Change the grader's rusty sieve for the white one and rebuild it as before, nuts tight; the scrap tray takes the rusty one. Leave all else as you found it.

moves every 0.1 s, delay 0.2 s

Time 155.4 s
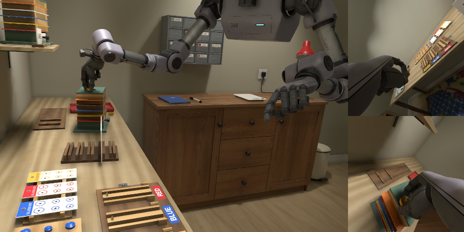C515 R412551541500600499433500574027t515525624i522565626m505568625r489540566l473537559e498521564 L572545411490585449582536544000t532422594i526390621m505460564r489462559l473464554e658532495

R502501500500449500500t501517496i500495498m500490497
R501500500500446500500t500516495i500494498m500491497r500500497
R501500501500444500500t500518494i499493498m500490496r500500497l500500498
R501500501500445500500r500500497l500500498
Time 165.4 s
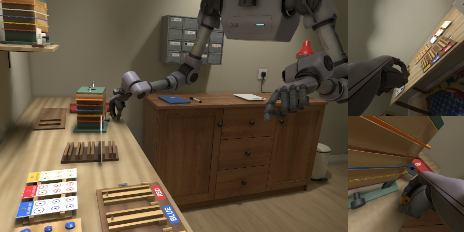C515 R432596584500600499430501571020t516529624i522562625m505566625r488543555l472541551e521538608 L572545411490585449582536544000t532422594i526390621m505460564r489462559l473464554e658532495

Rt500499500
Ri500501500m500501500
Rt500499500i500501500m500501500
Rt500497500i500503500m500503500
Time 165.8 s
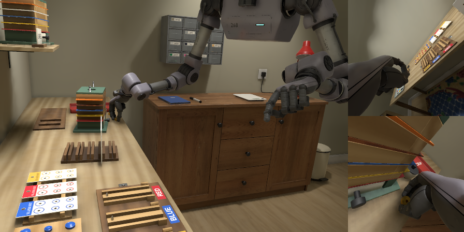C515 R432596584500600499429500571024t515527624i522564625m505568625r488543555l472541551e521538608 L572545411490585449582536544000t532422594i526390621m505460564r489462559l473464554e658532495

Rt500493500i501508500m500507500r500499503l500499502
Rt500493500i501509501m500507500r500498506l501498505
Rr500498508l501497505
Rl500498506
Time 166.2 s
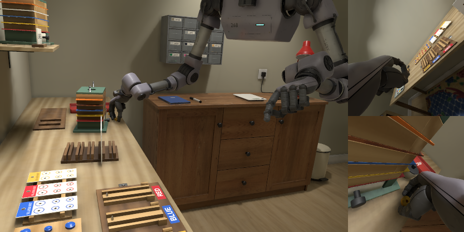C515 R432596584500600499429500571038t515521624i523572625m505575625r488541560l473539554e521538608 L572545411490585449582536544000t532422594i526390621m505460564r489462559l473464554e658532495

Ri500502500r500500504
Rm500499500
Rr500500502l500500501
hold
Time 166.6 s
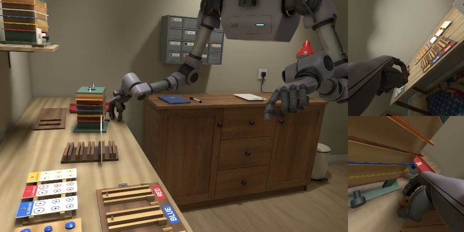C515 R432596584500600499429500571040t515520624i523574625m505575625r489540565l473537559e521538608 L572545411490585449582536544000t532422594i526390621m505460564r489462559l473464554e658532495

hold
R499483500500499500500
R499464501500498500500t500499500i500501500m500501500
R498453502500494500500
R498452502500490500500
R497450502500488500500
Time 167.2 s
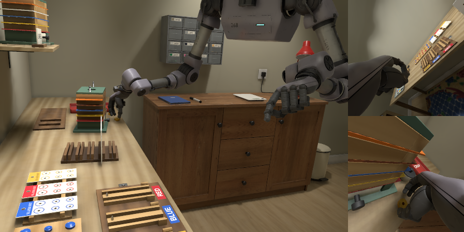C515 R432584585500600499426500568041t515519624i523575625m505575625r489540566l473537559e520537613 L572545411490585449582536544000t532422594i526390621m505460564r489462559l473464554e658532495

R495450502500486500500
R491453500500484500500
R486458499501483499500
R481466497500483499500
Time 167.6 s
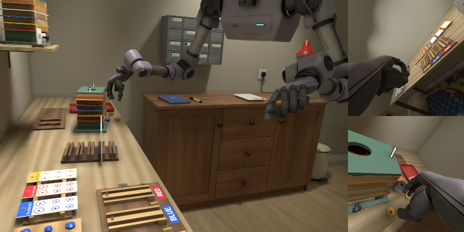C515 R429562585499600499414500551042t515519624i523575625m505576625r489540566l473537559e513531626 L572545411490586449582536544000t532422594i526390621m505460564r489462559l473464554e658532495

R477473495500483500500
R474479494500482500500
R473484493500483500500
R471487493499483500500
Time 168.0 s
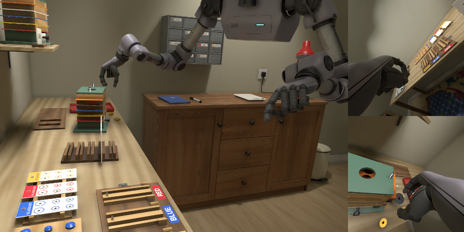C515 R421551584500600500404500529042t515519624i523575625m505576625r489540566l473537559e502521634 L572545411490585449582536544000t532422594i526390621m505460564r489462559l473464554e658532495

R469489492499483500500
R469489492500483501500
R469489492500483501500
R469489492499482500500
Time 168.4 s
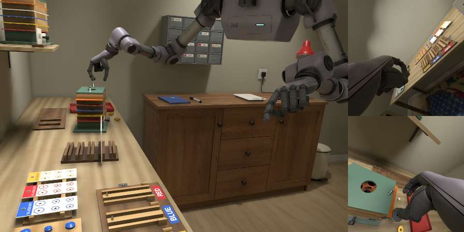C515 R407545581500600500400500500042t515519624i523575625m505576625r489540566l473537559e493515633 L572545411490585449582536544000t532422594i526390621m505460564r489462559l473464554e658532495

R469489493499483500500
R473491494500486501500
R479493494500488501500
R489496496500493501500
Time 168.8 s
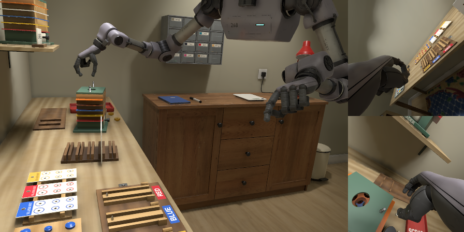C515 R394540578500600500403500476042t515519624i523575625m505576625r489540566l473537559e485511626 L572545411490585449582536544000t532422594i526390621m505460564r489462559l473464554e658532495

hold
R500501500
R500501500500500500500
R500500500
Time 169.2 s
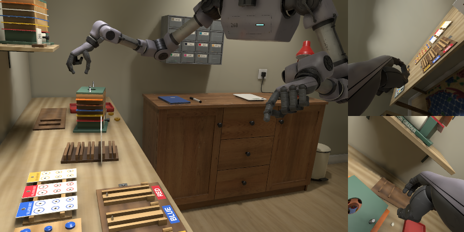C515 R391539577499600500405499469042t515519624i523575625m505576625r489540566l473537559e483510624 L572545411490585449582536544000t532422594i526390621m505460564r489462559l473464554e658532495

hold
B504506497
B511517491
B519529486
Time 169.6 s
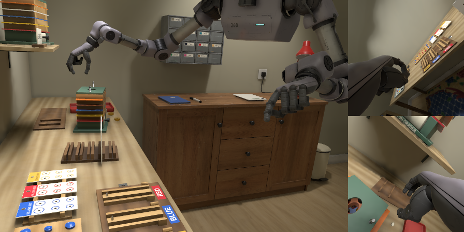C515 R391539577500600500405500470042t515519624i523575625m505576625r489540566l473537559e484510623 L572546410490586449583536544000t532422594i526390621m505460564r489462559l473464554e658532494

B526539482
B531547478
B534550476
B534550476
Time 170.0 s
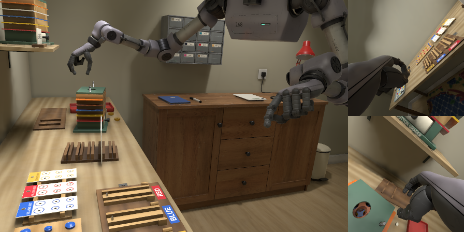C515 R395539569499600500403499475042t515519624i523575625m505576625r489540566l473537559e490510611 L567545393487585450585536539000t532422594i526390621m505460564r489462559l473464554e657532472

B531545478
B526538481
B520530485
B512519491
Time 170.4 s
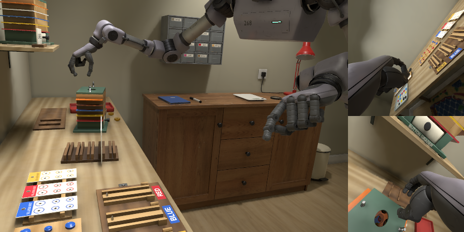C515 R400539558499600500402499481042t515519624i523575625m505576625r489540566l473537559e498510593 L560545370484585451587536533000t532422594i526390621m505460564r489462559l473464554e655532444

B504507497
hold
hold
hold
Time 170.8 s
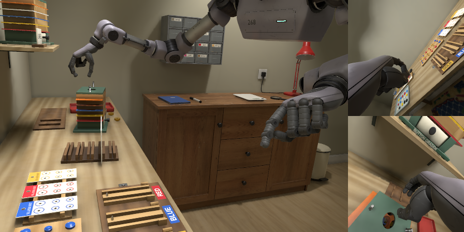C515 R401539556499600500401499483042t515519624i523575625m505576625r489540566l473537559e499510589 L558545366483586451588536532000t532422594i526390621m505460564r489462559l473464554e654532437

hold
hold
hold
R500503500 L500503500
R500510500e500509500 L500510500e500509501
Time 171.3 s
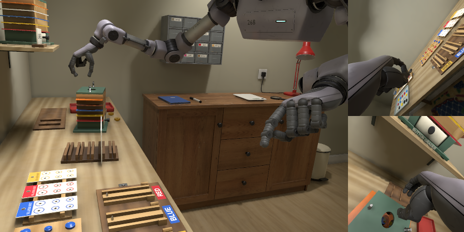C515 R401539555500600500401499483042t515519624i523575625m505576625r489540566l473537559e499510589 L558545365483585451588536532000t532422594i526390621m505460564r489462559l473464554e654532437

R500517500e500518500 L500517500e500517500
R501520500e500521500 L500519500e500521499
R500516500e499518501 L500516500e501518498
R500509500e499511501 L500509500e501511499
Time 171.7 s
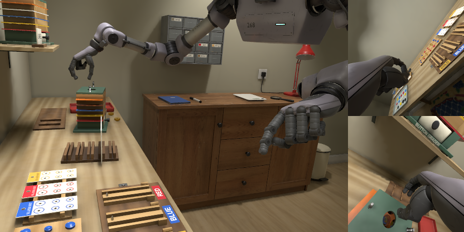C515 R401544555500600500401500483042t515519624i523575625m505576625r489540566l473537559e499516589 L558551365483586451588536532000t532422594i526390621m505460564r489462559l473464554e654538438

hold
hold
hold
R500501500
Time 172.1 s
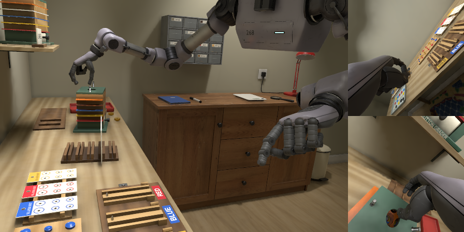C515 R401548555499600500401499483042t515519624i523575625m505576625r489540566l473537559e499519589 L558554365483585451588536532000t532422594i526390621m505460564r489462559l473464554e654541437

Rm500499500
R500507500
R500515499500501500500
R500520499
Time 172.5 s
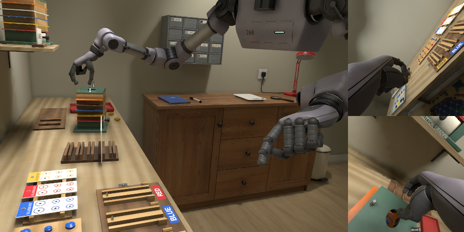C515 R401550555499600500401499483041t515519624i523575625m505575625r489540566l473537559e499519589 L558554365483585451588536532000t532422594i526390621m505460564r489462559l473464554e654541437

R500518499
R500511500
hold
hold
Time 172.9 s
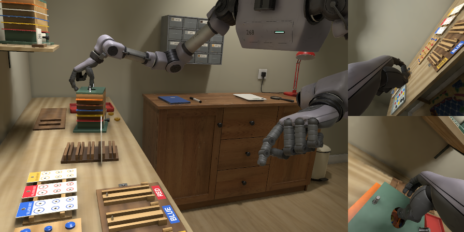C515 R401556555500600500401500484041t515519624i523575625m505575625r489540566l473537559e501522587 L558554365483585451588536532000t532422594i526390621m505460564r489462559l473464554e654541437

Rt500502500i500497500m500498500
R500500500t500504500i500495500m500495500
Rt500504500i500495500m500495500
Rt500504500i499495500m500495500
Rt500499500i499495500m500499500
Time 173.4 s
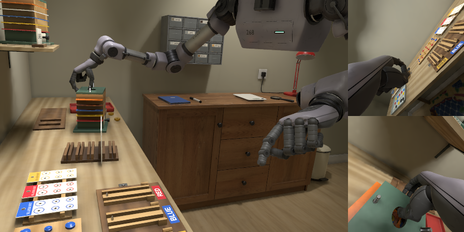C515 R401556555500600500401499484035t515522624i523571625m505571625r489540566l473537559e501522587 L558554365483585451588536532000t532422594i526390621m505460564r489462559l473464554e654541437

Rt500504499i500497499m500497499
Rt501513497i500494498m500494497r500500497l500500498
Rt502522495i499492498m500491497
Rt502522495i499491498m500491497r500500497l500500497
Ri499490498m500490497r500500497
Ri499489497l500500498
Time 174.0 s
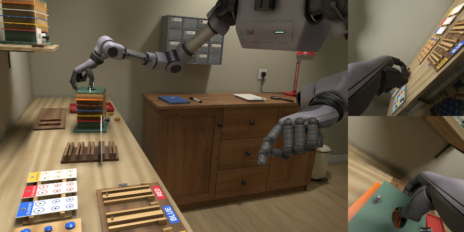C515 R401556555500600500401500484031t515523624i522569625m505569625r489540563l473537557e501522587 L558554365483585451588536532000t532422594i526390621m505460564r489462559l473464554e654541437

Rr500500497l500500498
Rr500500497l500500498
R500496500
R500486500r500501497l500501498
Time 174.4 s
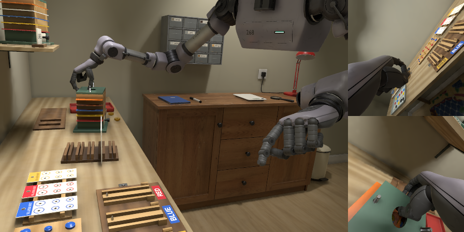C515 R401556555500600500401500484031t515523624i522569625m505569625r489540560l473537555e501522587 L558554365483585451588536532000t532422594i526390621m505460564r489462559l473464554e654541437

R499476500
R499471500
R500471497r500501499l500501499
R502471488
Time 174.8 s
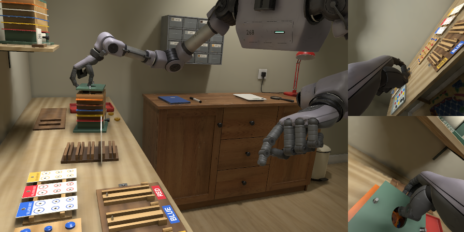C515 R401547555499600500401499484031t515523624i522569625m505569625r488541557l473538553e499519589 L558554365483585451588536532000t532422594i526390621m505460564r489462559l473464554e654541437

R504475477500499499500
R506485462r500501500l500501499
R508498452500498500500
R509508449
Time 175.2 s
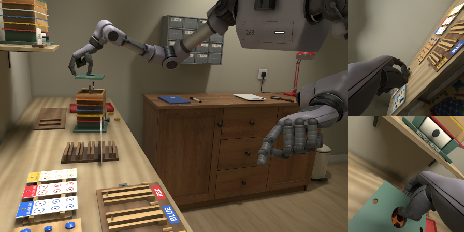C515 R402537548500600500401500483031t515523624i522569625m505569625r488542556l472539552e495520580 L558554365483585451588536532000t532422594i526390621m505460564r489462559l473464554e654541437

R508513450500499500500
R508518452501499499500
R508522454501498499500
R508525456500498500500
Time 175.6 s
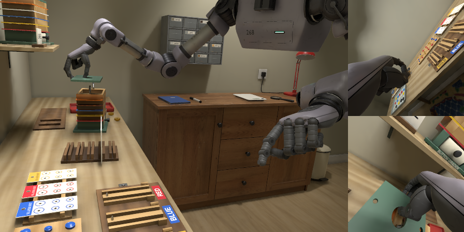C515 R405541526500600500402500481031t515523624i522569625m505569625r488543556l472540551e497528557 L558554365483585451588536532000t532422594i526390621m505460564r489462559l473464554e654541437

R508527457
R508528458500499500500
R507528457500498500500
R507528458
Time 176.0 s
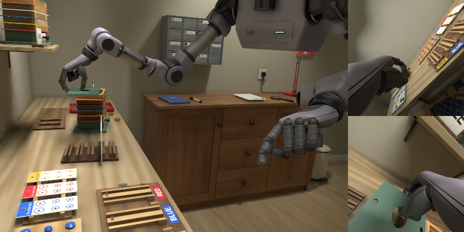C515 R408552507500600500402500479031t515523624i522569625m505569625r488543556l472540551e502532539 L558554365483585451588536532000t532422594i526390621m505460564r489462559l473464554e654541437

R507529458500499500500
R508529458
R507528457500499501500
R507529458500498501500
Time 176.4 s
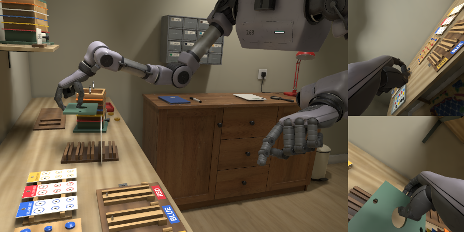C515 R410565488501600500403501477031t515523624i522569625m505569625r488543556l472540551e507531525 L558554365483585451588536532000t532422594i526390621m505460564r489462559l473464554e654541437

R507529461
R505528473
R503525485
R501514495499500500500
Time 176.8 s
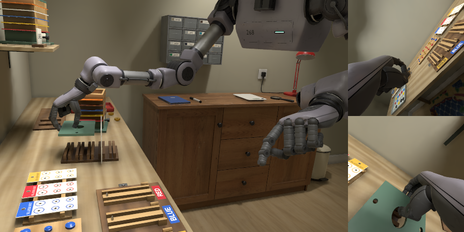C515 R413579469500600501403500475031t515523624i522569625m505569625r488543556l472540551e508526514 L558554365483585451588536532000t532422594i526390621m505460564r489462559l473464554e654541437

hold
hold
hold
R499510502500499500500
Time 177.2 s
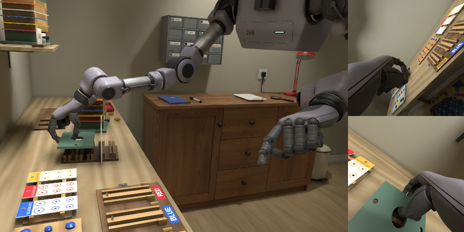C515 R413583468500600500403500475031t515523624i522569625m505569625r488543556l472540551e508525513 L558554365483585451588536532000t532422594i526390621m505460564r489462559l473464554e654541437

R498518502
R499517502500499499500
R499512500t501516496i499492498m500493498
R499506500500500500500t500506499i500497499m500498499
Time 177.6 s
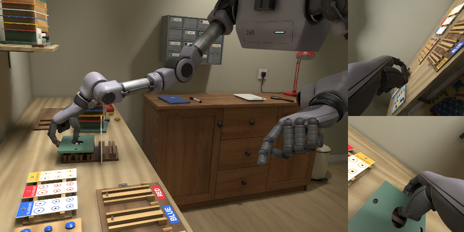C515 R413589469501600500404501474031t515523624i522569625m505569625r488543556l472540551e506524513 L558554365483585451588536532000t532422594i526390621m505460564r489462559l473464554e654541437

R500501500t500499500i500501500m500501500
hold
Ri500501500m500501500
Rt500499500i500501500m500501500
